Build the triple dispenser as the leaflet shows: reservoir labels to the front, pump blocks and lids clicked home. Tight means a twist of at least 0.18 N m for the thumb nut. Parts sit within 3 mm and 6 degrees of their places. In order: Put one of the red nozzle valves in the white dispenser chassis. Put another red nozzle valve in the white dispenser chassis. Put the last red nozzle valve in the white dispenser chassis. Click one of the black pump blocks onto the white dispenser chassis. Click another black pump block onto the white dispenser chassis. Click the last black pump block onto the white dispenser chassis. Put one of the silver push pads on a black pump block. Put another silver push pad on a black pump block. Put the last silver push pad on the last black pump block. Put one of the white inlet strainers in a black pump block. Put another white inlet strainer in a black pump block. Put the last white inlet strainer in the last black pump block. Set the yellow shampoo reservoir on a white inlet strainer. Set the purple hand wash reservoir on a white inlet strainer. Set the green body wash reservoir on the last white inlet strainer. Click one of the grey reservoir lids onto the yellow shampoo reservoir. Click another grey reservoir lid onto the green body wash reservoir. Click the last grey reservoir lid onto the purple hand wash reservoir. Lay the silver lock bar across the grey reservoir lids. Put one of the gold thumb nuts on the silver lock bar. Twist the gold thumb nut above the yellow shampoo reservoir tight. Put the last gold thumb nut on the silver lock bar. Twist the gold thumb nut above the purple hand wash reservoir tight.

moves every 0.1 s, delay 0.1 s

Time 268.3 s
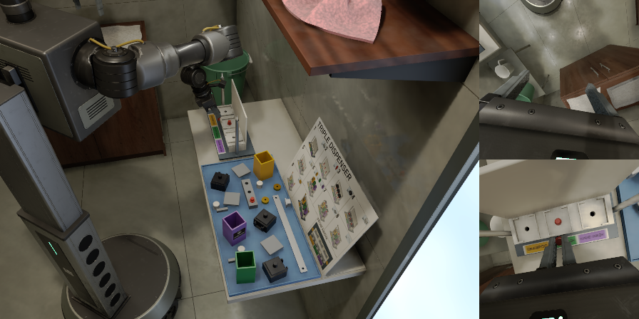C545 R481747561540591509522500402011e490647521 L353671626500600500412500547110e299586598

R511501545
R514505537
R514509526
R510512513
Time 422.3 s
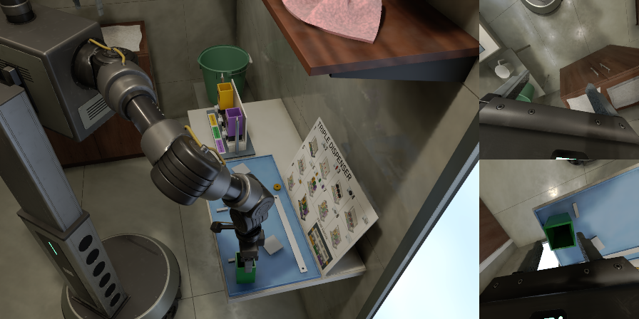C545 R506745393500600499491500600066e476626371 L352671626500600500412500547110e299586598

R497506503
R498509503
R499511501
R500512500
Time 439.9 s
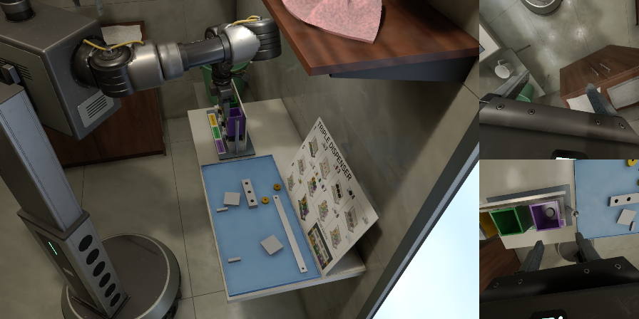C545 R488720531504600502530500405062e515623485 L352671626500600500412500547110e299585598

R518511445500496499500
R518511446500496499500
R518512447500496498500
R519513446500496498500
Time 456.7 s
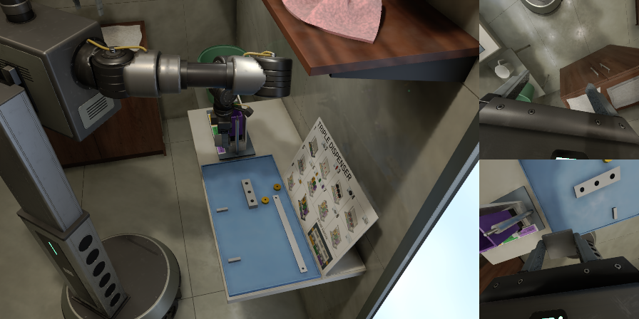C545 R489731502500600501507501400055e521634458 L352671626500600500412500547110e299586598

R499471548500494500500e493477540
R506477549500494500500e492476537
R515487549500494500500e490483535
R522498546500495500500e491496529
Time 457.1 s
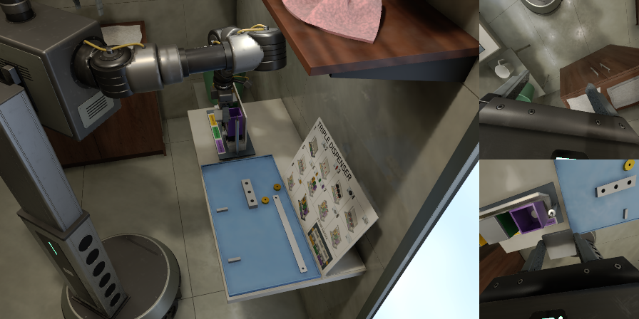C545 R489718524500600500518500402055e518625475 L352671626500600500412500547110e299586598

R524509538501497500500e492503523
R521517526501498500500
R514518514
R506515505
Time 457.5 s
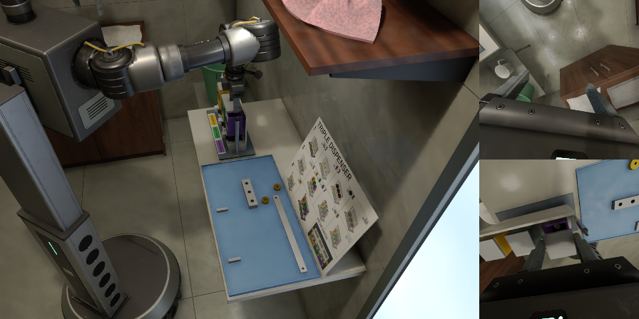C545 R497721538500600500522500402055e515625486 L352671626500600500412500547110e299586598

R501510500
hold
hold
hold
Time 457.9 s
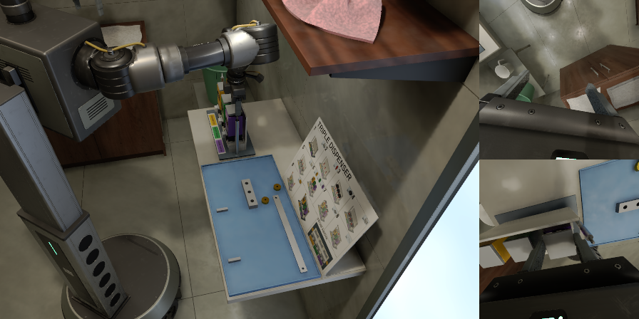C545 R499725539500600500522500402055e515628487 L352671626500600500412500547110e299586598

hold
R500502500500500498500
R500503500500501496500
R500505500
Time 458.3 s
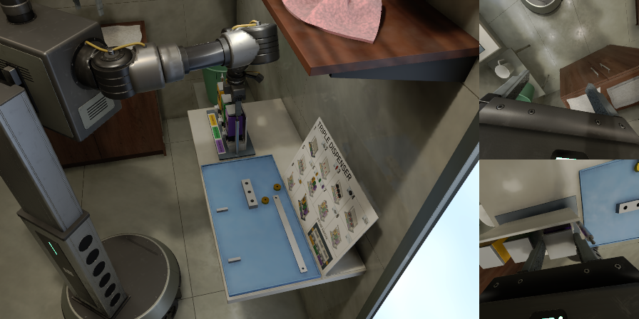C545 R499726539502600500522500402055e515628488 L353671626500600500412500547110e299586598

R500506500
R500509499
R500510499
R500510499
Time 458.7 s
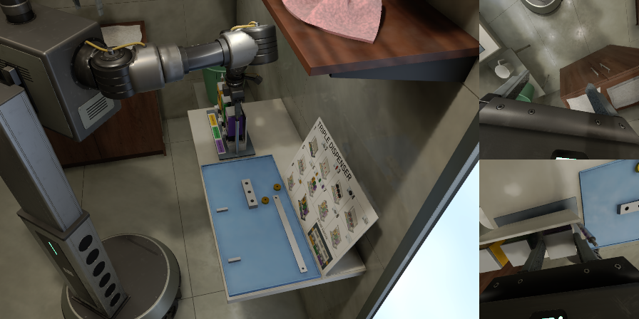C545 R499728539503600500521500402055e514629489 L352671626500600500412500547110e299586598

R500511499
R501506500
R500502500
R500501500
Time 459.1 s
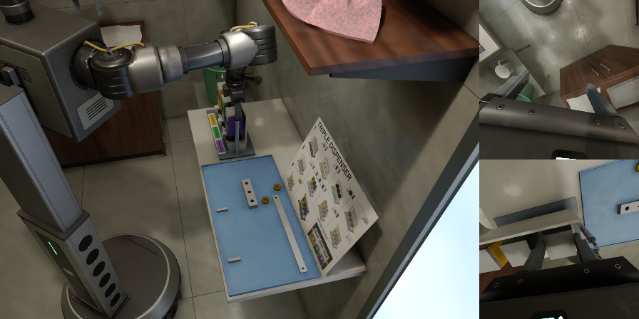C545 R499728539503600500521500402055e514630489 L352671625500600500412500547110e299586598

hold
hold
R500504500
R500507500
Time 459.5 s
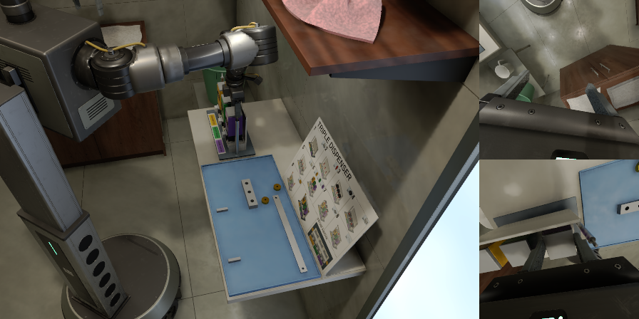C545 R499728539503600500521500402055e514630489 L352671625500600500412500547110e299586598

R500509500
R500510500
hold
hold
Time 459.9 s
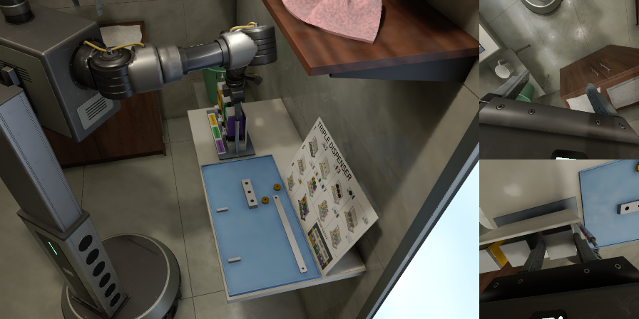C545 R499728539503600500521500402055e514630489 L352670625500600500412500547110e299586598

R500506500
R500502499
R500501499
hold
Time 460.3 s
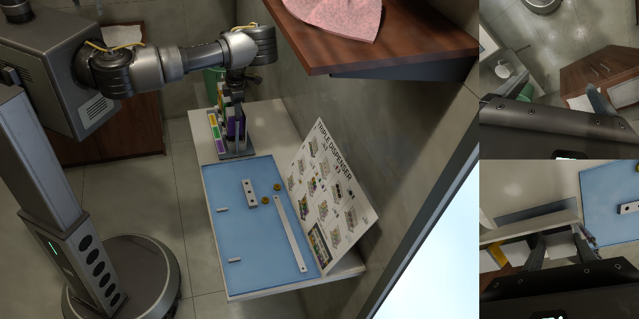C545 R499728539503600500521500402055e514630489 L352671625500600500412500547110e299586598

R500500500
hold
R500501500500500500510
R500500500500500500507
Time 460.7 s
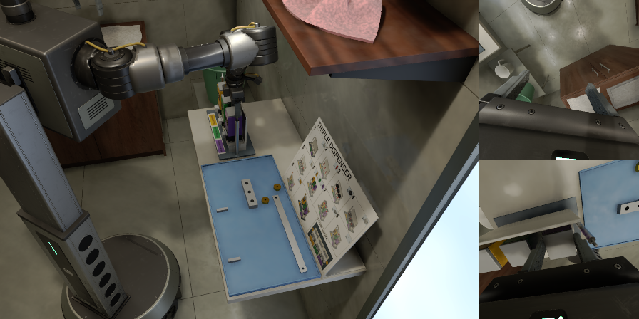C545 R499728539503600500521500402055e514630489 L352671626500600500412500547110e299586598

R500499500501500500500
R500493500
R500485498
R504475490500498500500
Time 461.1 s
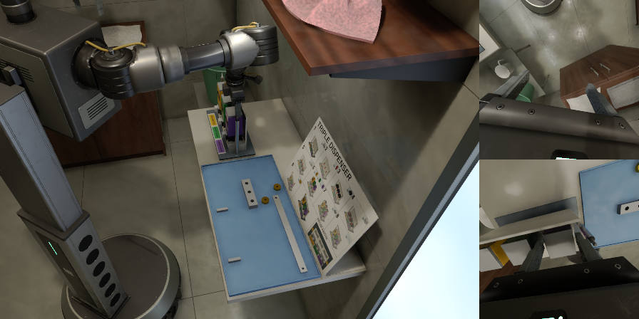C545 R499726539503600501521500402062e514629488 L353671626500600500412500547110e299586598

R508470479500495500496
R515473466500490500500e512482461
R520482456499485500496e512486454
R521491453499482501500e511493449
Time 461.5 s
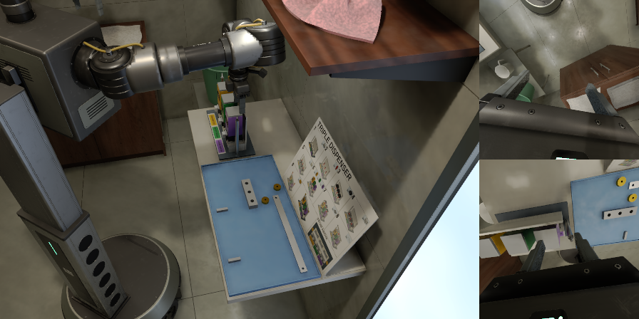C545 R503715529503600502531500405054e518623478 L352671626500600500412500547110e299586598

R520498455499481501496e508500451
R520504457500481500500e505503453
R519508458500481500495
R519510458499480500500
